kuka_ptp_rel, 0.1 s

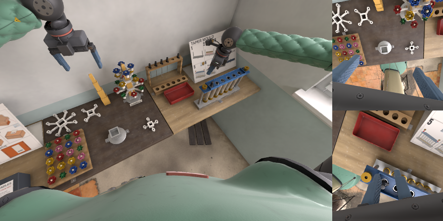R joints 72 64 -87 112 79 -69 -10, 711 -328 273, 12 18 -98, 86 -52 1, 28. L joints 75 60 -67 130 -90 102 -111, 587 250 472, 0 0 -100, 0 -100 0, 110. Torso joints 946. Base. Camera 129 -10 840, 52 -6 -85, -12 -99 0

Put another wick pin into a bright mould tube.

R: PTP_REL {A1 0.69, A2 -2.33, A3 -0.35, A4 -2.18, A5 -0.96, A6 -0.23, A7 5.85}
L: PTP_REL {A1 -0.03, A2 0.04, A3 -0.01, A4 0.08, A5 -0.05, A6 -0.04, A7 0.03}
SET_base({forward -0.1, left 0.0, turn_left -0.05})
